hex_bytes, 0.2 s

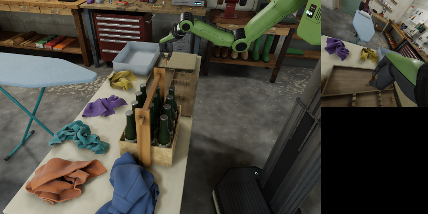R 33 506 1084, 1 100 -5, -77 4 64, 4, tips 16 33 124, 16 59 125, 7 45 63, -10 43 55. Base. Camera 773, 0 61 79, 100 -1 0

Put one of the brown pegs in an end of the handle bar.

9C57296EB7E9812692FEF800800800800800800800800800800800800800800800
